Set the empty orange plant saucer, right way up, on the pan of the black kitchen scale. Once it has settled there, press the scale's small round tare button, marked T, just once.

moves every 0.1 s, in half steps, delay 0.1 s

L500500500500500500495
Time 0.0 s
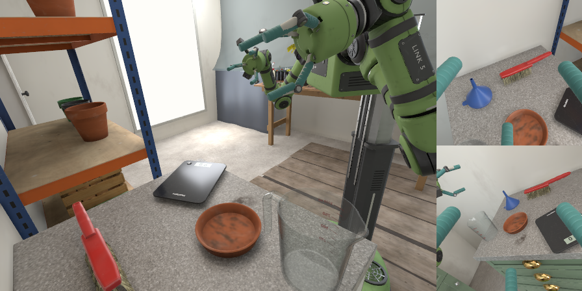C524 R519521455454507411411498546102e576571538 L513508340408529475465461585102e595553342

L499512503502498496500
L496528505506494490487
L494554510510490482500
L492578514517486474487
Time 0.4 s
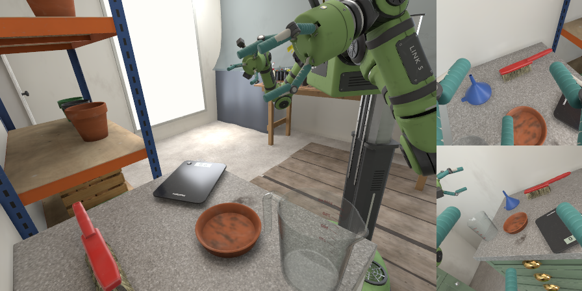C524 R519521455454507411411498546102e576571538 L512510340409533474462461584086e595553342

L491594517521482469500
L491602519522480466488
L491604519521478465500
L491604519521480465488e483486491
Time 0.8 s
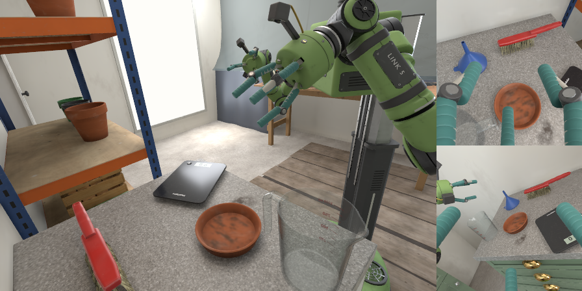C524 R519521455454507412411498546102e576571538 L511527343420552470446460574065e596552341

L491604519523480464500e479486492
L492604521524480465496e484472484
L492604521521480465500e486460476
L492604521521480465500e483446471
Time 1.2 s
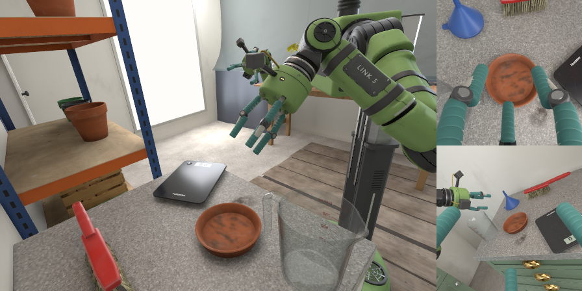C524 R519521455454507412411498546102e576571538 L509545347437572469429464561052e593549339

L492602521524480465500e473448474
L492600521524480465500e467444475
L493598520522480466500e463460484
L493590520520482470500
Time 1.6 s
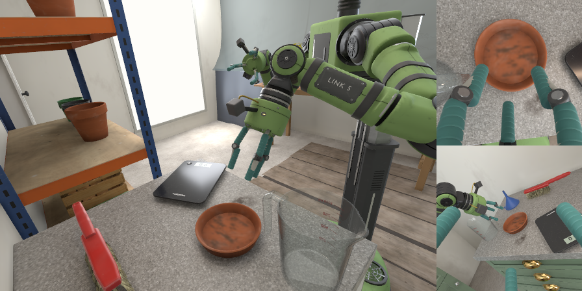C524 R519521455454507412411498546102e576571538 L507564351458587473416474547052e589539334

L494578517516486477500
L495562515513492483500
L497542511507496489500
hold
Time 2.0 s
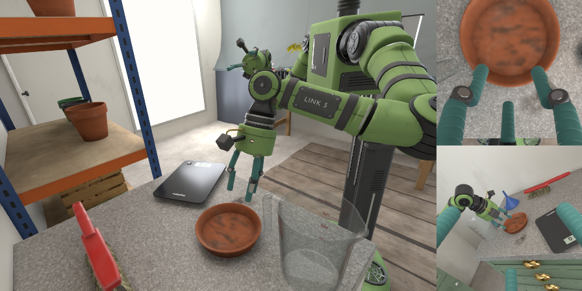C524 R519521455454507412411498546102e575571538 L506577353474594479409483537052e583539335

L499508503
hold
hold
hold
L503510501
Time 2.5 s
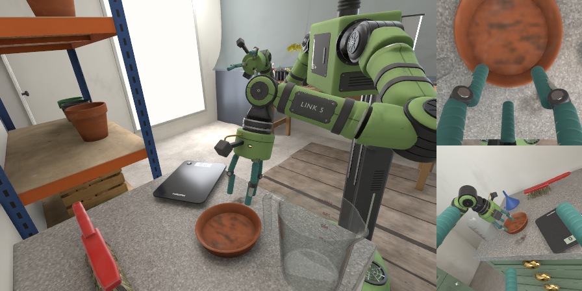C524 R519521455454507412411498546102e575571538 L506579354475595479409484537052e582540336

L505522504
L507538505
L507548505
L506552503
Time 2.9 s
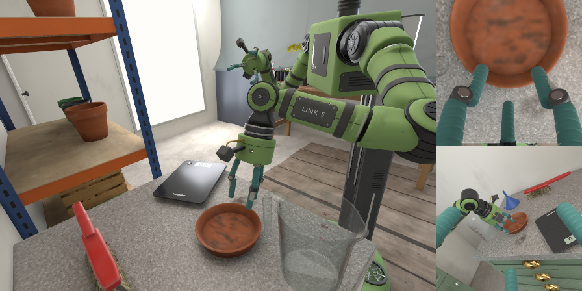C524 R519521455454507412411498546102e575571538 L507583354475595479409484537052e583541336

L504548502
L503538501
L500530500501498502480
L500522500
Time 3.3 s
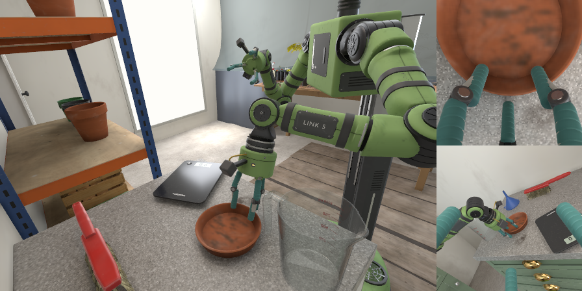C524 R519521455454507412411498546102e575571538 L508591355475595479409484537052e585544337

L500514500
hold
L500502500
hold
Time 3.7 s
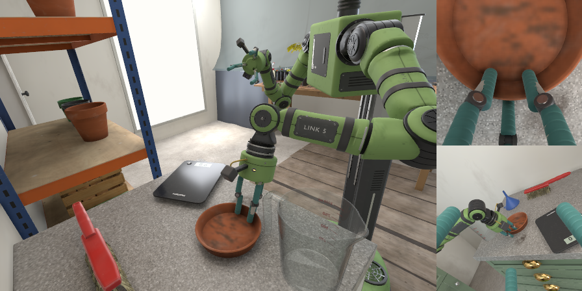C524 R519521455454507412411498546102e575571538 L508593355475595479408483536032e586545338

L500500500500500500468
hold
hold
hold
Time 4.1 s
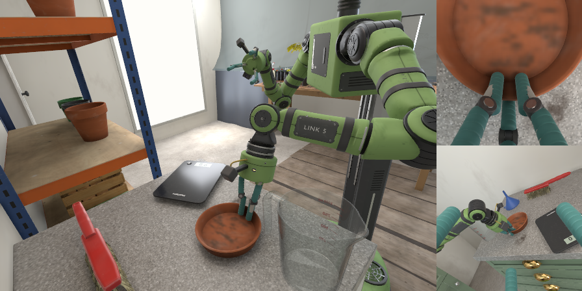C524 R519521455454507412411498546102e575571538 L508593355475594479408483536015e586545338

L501496502498502501500
L498488501497502502500
L498476501
L498462501496500505500
L498454504e495490496
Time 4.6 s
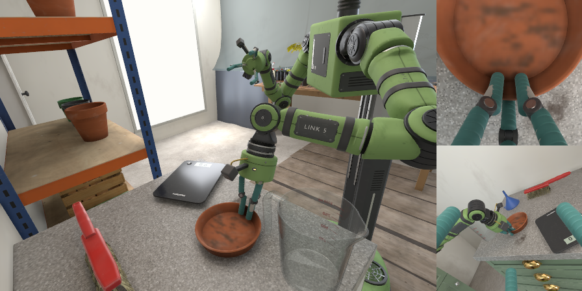C524 R519521455454507412411498546102e575571538 L508592355474594478409483537015e586545337

L494450506e492492498
L496450509496500505500e488494500
L496460509
L498472508
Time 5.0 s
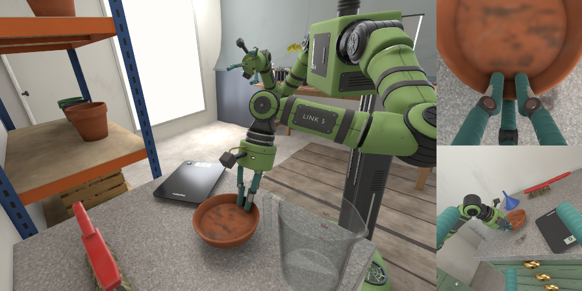C524 R519521455454507412411498546102e575571538 L507585356473594478409483537015e584543337

hold
hold
hold
L494494513496506505500
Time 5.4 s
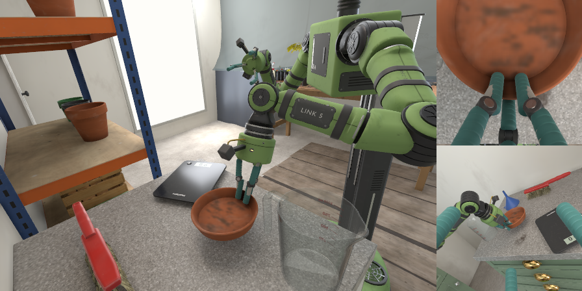C524 R519521455454507412411498546102e576571538 L507582356473594478409483537015e583543337

L486492527496512505500
L473490548497522506500
L465490562497530506500
L457490574497538506500
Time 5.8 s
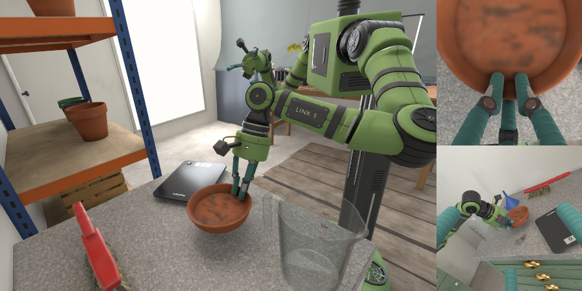C524 R519521455454507412411498546102e576571538 L504582361470593480412482545015e580544338

L454492580497540506500
L453494583497542506500
L453496586498542508500
L454498585498542508500
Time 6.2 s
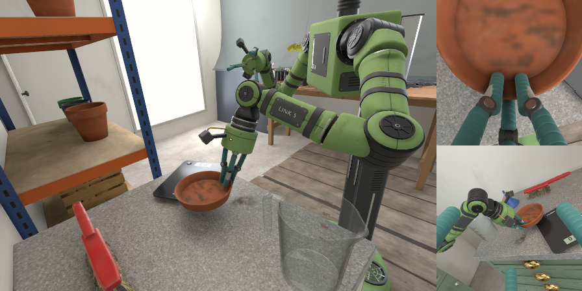C524 R519521455454507412411498546102e576571538 L496582375465593487426481565015e572547343

L454500585500540507500
L459506577499536505500
L463510571499530505500e466522541
L471516557499520505500
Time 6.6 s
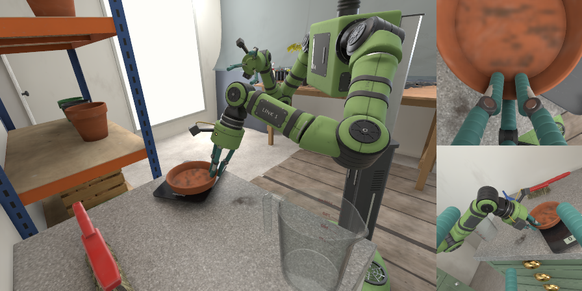C524 R519521455454507412411498546102e576571538 L487583390461592495444480581015e564551350

L479518543
L488518523500504504500
L494516510
L501512502500500500500
